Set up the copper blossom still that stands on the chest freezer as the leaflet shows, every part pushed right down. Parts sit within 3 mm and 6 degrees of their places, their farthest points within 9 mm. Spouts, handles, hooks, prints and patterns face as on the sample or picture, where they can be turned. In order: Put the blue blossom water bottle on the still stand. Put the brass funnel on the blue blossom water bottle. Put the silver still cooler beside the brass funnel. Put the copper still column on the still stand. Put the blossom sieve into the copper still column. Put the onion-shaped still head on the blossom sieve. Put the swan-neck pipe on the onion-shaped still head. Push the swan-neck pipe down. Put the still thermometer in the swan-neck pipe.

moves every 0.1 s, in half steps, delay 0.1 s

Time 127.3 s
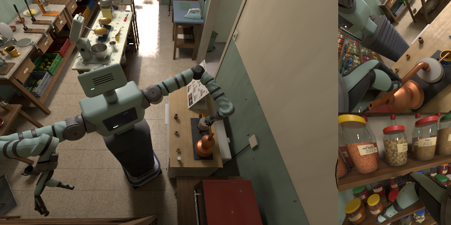C557 R406662259563561452441498419081t513490603i518589604m503590605e321658304 L580733379524597496597476502000t513466604i519459605m504461604e549663432

Lt501491497i499505498m500501500
hold
Lt501495498i499503499m500499500
Lt501498499i499502499m500499500
Lt500498499i499502499
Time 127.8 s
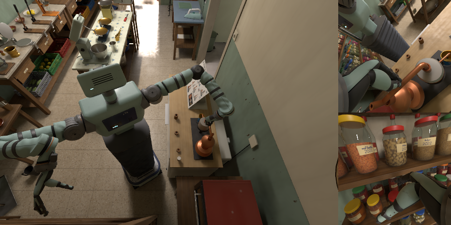C557 R406662259563561452441498419081t513490603i518589604m503590605e321658304 L580733379524597496597476502000t512465604i518459605m503460605e549663432

hold
L496496501
L492488497t501500499i501495501m500495501
L485478490502500502500t501513501i502483503m500483503
L466474472503496506500t501524500i502471502m499473502
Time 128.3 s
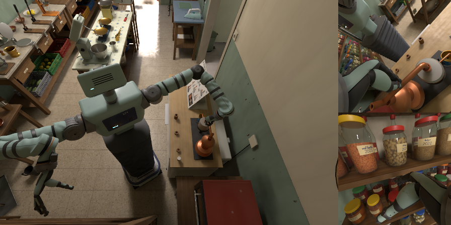C557 R406662259563561452441498419081t513490603i518589604m503590605e321658304 L579732379524597496597476502000t511467605i518460605m503459605e549663432

L443476451503494508500t500525500i500473501m500474500
L425488440506494511500t500517499i499479498
L418502434506492513500
L420514434504492514500i499495498m500497499
L423526436504492514500
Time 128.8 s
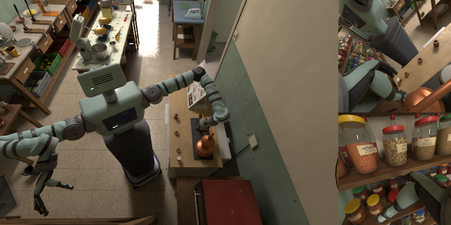C557 R406662259563561452441498419081t513490603i518589604m503590605e321658304 L564729366516599501598484506050t512492604i518430606m503430606e552664427

L425538438504492514500
L427548441504490514500e518522441
L432560449504490514500
L439570452502492512500
L446578459501494508500
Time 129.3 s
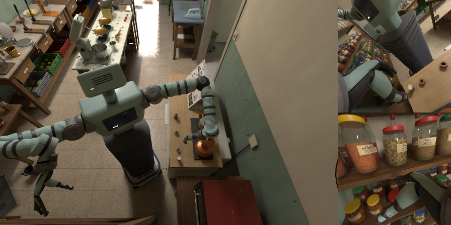C557 R406662259563561452441498419081t513490603i518589604m503590605e321658304 L543741349504600507599495514053t512493604i518428605m503429605e557670413

R498498502 L453586466
L462594473498498502500
L471598480e500558456
L478598487e497558460
L487596492e493558467
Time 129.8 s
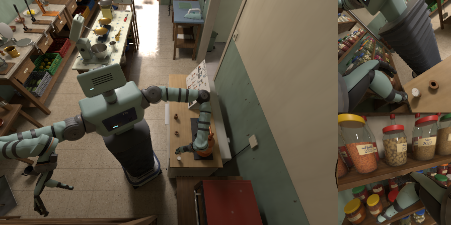C557 R406662259563561452441498419081t513490603i518589604m503590605e321658304 L532765339499600508599500517053t512493604i518428605m503429605e559685398

L494578497
L496550503
L499526504
L500508502
hold
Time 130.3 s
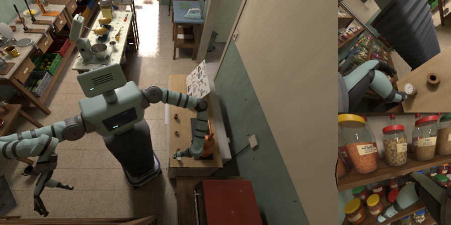C557 R406662259563561452441498419081t513490603i518589604m503590605e321658303 L530784338499600508599500517053t512493604i518428605m503429605e557696393

hold
hold
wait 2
L501498504
hold
hold
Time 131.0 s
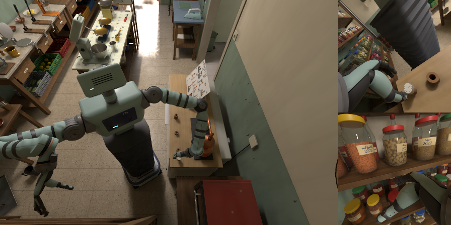C557 R406662259563561452441498419081t513490603i518589604m503590605e321658304 L530784338499600508599500517053t512493604i518428605m503429605e557696393

L498508502t500497500i500502500m500501500
L498522502
L500536500t501491500i500505500m500502500
L500544500t500499500i500501500m500501500
L500542502t501493500i500505500m500502500
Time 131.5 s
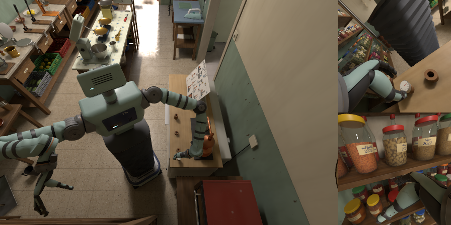C557 R406662259563561452441498419081t513490603i518589604m503590605e321658304 L530791338499600508599500517046t513489604i518431605m503430605e556700392

L501532504t500501500i500501500m500502500
L499520504
L498510502
Lm500501500
L500498502
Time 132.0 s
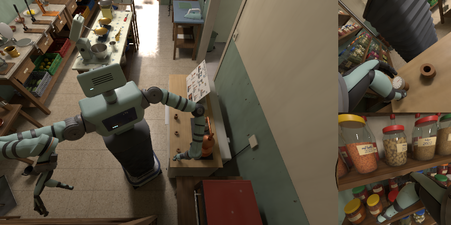C557 R406662259563561452441498419081t513490603i518589604m503590605e321658303 L530798338499600508599500517044t513488604i518433605m503432605e554706390

L500498502
L500498502498500500500
Le501496496
hold
hold
Lt500497500i500502500m500503500
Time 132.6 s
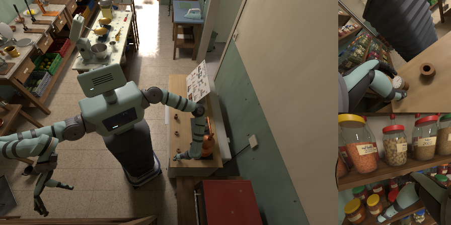C557 R406662259563561452441498419081t513490603i518589604m503590605e321658304 L530798338499600507599500517044t513489604i518433605m503432605e555706390

Lt500495500i500505500m500505500
hold
Lt500496500i500505500m500505500
Lt500496500i500504500m500505500
Lt500496500i500504500m500505500
Lt500496500i500504500m500505500
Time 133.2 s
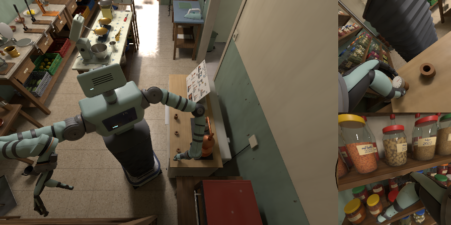C557 R406662259563561452441498419081t513490603i518589604m503590605e321658304 L530798338499600507599500517032t513483604i517439605m503439605e555706390

Lt500496500i500504500m500505500
Lt500496500i500504500m500505500
Lt500499500i500499500m501500500
Lt500493498i500503499m500501499
Lt501487496i500506498m500503498
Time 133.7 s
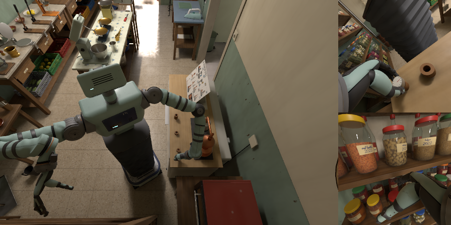C557 R406662259563561452441498419081t513490603i518589604m503590605e321658304 L530798338499600507599500517026t513481605i518442605m503444606e555706390

Lt501484496i500510498m500505498
Lm500506498
L498496500
L498490500i499510497
L498480502
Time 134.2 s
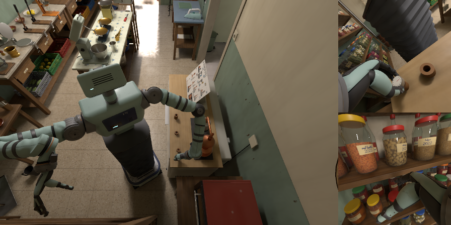C557 R406662259563561452441498419081t513490603i518589604m503590605e321658304 L530798338499600507599500517023t513479604i518442605m503444605e555706390

L498466502t501485496
L500454500500498500500
L502442500500486500500
L502436500500472500500
L502436500500466500500
